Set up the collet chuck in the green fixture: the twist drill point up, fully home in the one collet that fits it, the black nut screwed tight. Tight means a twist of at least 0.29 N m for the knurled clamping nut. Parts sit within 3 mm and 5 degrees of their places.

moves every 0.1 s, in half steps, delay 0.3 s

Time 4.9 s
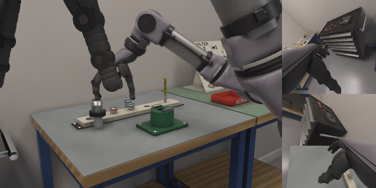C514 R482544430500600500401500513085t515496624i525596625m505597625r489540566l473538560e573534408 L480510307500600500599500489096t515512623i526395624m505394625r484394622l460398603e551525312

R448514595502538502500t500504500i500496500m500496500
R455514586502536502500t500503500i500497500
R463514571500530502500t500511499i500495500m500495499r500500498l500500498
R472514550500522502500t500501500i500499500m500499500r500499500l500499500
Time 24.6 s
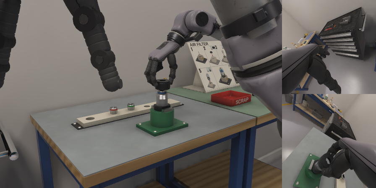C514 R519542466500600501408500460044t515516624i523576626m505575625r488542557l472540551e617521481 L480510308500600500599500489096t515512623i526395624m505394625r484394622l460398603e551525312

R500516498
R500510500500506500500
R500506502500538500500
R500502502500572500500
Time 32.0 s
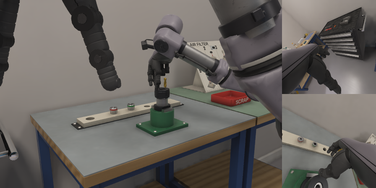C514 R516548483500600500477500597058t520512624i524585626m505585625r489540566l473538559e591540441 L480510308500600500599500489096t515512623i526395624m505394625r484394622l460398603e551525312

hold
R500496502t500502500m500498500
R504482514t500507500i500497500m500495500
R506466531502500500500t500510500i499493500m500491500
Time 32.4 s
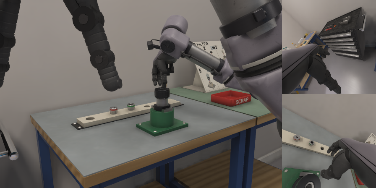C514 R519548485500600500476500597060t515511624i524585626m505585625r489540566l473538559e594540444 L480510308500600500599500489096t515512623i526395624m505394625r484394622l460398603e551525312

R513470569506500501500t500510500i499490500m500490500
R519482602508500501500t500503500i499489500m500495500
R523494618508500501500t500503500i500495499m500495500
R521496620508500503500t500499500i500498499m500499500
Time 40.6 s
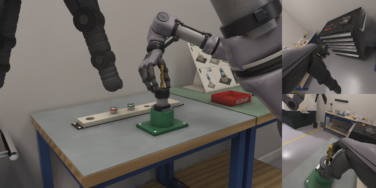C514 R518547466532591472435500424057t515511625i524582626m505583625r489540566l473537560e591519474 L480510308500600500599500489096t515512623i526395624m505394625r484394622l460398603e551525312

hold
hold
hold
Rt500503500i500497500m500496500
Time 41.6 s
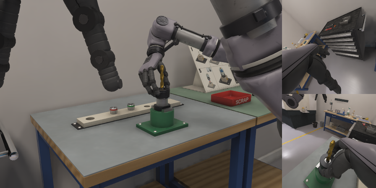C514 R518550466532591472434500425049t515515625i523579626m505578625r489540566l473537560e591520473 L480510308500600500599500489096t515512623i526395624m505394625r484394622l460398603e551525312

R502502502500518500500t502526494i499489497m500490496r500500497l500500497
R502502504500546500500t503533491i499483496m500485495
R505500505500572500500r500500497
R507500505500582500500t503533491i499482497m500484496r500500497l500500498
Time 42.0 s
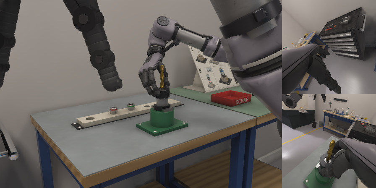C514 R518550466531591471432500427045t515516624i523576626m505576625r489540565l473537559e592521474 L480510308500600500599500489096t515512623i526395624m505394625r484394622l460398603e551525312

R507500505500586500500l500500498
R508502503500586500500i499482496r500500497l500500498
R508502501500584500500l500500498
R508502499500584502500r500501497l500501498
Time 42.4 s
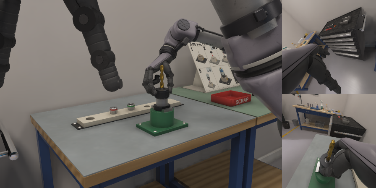C514 R518550467513591460404501471043t515518624i523576625m505575625r489540561l473537556e612518482 L480510307500600500599500489096t515512623i526395624m505394625r484394622l460398603e551525312

R508502497500586502500
R508500497500586500500
R506500497500586500500t503533490r500501498l500501498
R504500498500586502500
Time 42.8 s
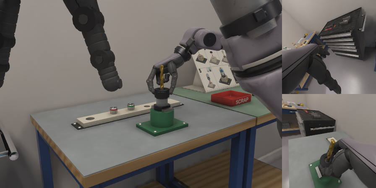C514 R519550467486591461406500534043t515518624i523576625m505575625r488540558l473538553e629517484 L480510308500600500599500489096t515512623i526395624m505394625r484394622l460398603e551525312

R504500498500588500500
R503500496502586498500r500502499l500501499
R501500494502586498500
R501500494502586498500
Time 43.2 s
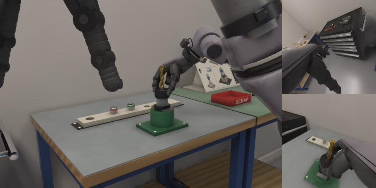C514 R519550466464590476445500583043t514517624i523576625m505575625r488542556l472539551e626540456 L480510307500600500599500489096t515512623i526395624m505394625r484394622l460398603e551525312

R501500494502584498500
R501500494502568498500
R501500496502548500500t509533491
R502502498502526500500
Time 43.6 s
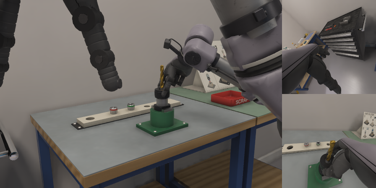C514 R519550466457590502505500600043t511517624i523575625m505575625r488543555l472540551e608548422 L480510307500600500599500489096t515512623i526395624m505394625r484394622l460398603e551525312

Rt513533491m500483494
hold
hold
R502502500500522500500t514533491
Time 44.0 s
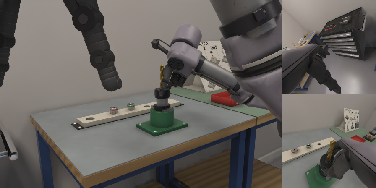C514 R519550466460590514534500594042t508518624i523575625m505576626r488543555l472540551e598546414 L480510308500600500599500489096t515512623i526395624m505394625r484394622l460398603e551525312

R502502498500542500500
R498502496500550500500
R496502499500548500500t515533490i498482496
R496500501502532500500
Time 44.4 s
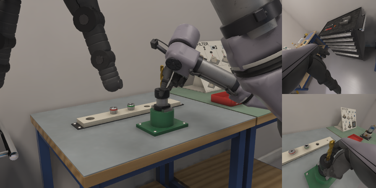C514 R520550466461591518542500591042t510518624i523576625m505574625r488543555l472540551e597545413 L481510307500600500599500489096t515512623i526395624m505394625r484394622l460398603e551525312

hold
hold
R493500505500504500500t513530492i498483496m500488496
Rt507513499i499492499m500494499
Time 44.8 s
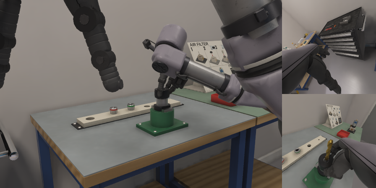C514 R520550465467591527563500578041t509519623i523576625m505573625r488543555l472540551e589543412 L481510307500600500599500489096t515512623i526395624m505394625r484394622l460398603e551525312

Rt500499500i500500501m500499500
R495498505i500501500m500501500
Rt502499500
R494494503500500500500t502500500i500501499m500501499
R494466503500484500500t502500500i500502500m500501500
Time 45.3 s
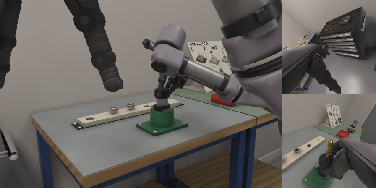C514 R520550465468591527563500577042t508518623i523576626m505574625r488543555l472540551e589542412 L481510307500600500599500489096t515512623i526395624m505394625r484394622l460398603e551525312

R492432503500464500500t502495500i501506500m500505500r500499502l500499501
R478402503500446500500t505491501i501509500m500509500r500498506l500499504
R460386501500434500500t504490501i501510500m500511500r500497506l500499504
R432394501500430502500t504494501i501505500m500507500r500498507l500499505
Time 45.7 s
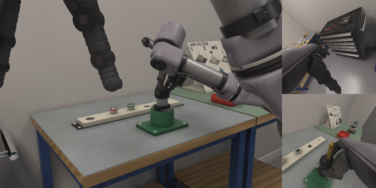C514 R519547465466591525560500580047t509515623i523578625m505577625r488543555l472540551e588542412 L480510308500600500599500489096t515512623i526395624m505394625r484394622l460398603e551525312

R409416497500430502500t502498500i500501500r500499505l500499505
R401446495502436500500r500500504
R401472495500444500500r500500502
R423494498500458500500l500500501
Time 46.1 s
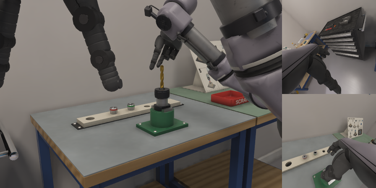C514 R510524465459591507518500598067t513506624i524588626m505587625r489540562l473539555e580538417 L480510308500600500599500489096t515512623i526395624m505394625r484394622l460398603e551525312

R449502498500472502500
R475506497498486502500
hold
R500502500
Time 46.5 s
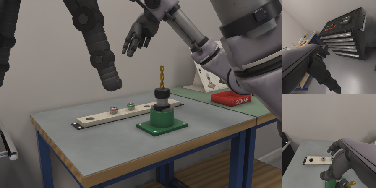C514 R490516463460591490476500597066t515506624i524588626m505587625r489540566l473538559e570531424 L480510308500600500599500489096t515512623i526395624m505394625r484394622l460398603e551525312

hold
hold
hold
hold
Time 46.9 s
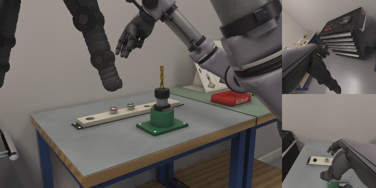C514 R487517463460591487470500595066t515506624i524588626m505587625r489540566l473538559e569530426 L480510308500600500599500489096t515512623i526395624m505394625r484394622l460398603e551525312

hold
hold
hold
hold
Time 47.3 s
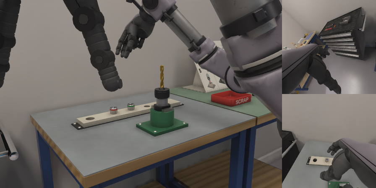C514 R487517463460591487470500596066t515506624i524588626m505587625r489540566l473538559e569530426 L480510308500600500599500489096t515512623i526395624m505394625r484394622l460398603e551525312

hold
hold
hold
hold
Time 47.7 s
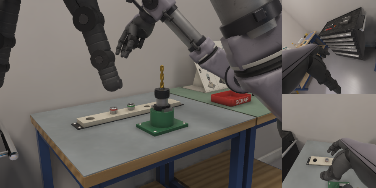C514 R487517463460591487471500596066t515506624i524588626m505587625r489540566l473538559e569530426 L480510308500600500599500489096t515512623i526395624m505394625r484394622l460398603e551525312

done
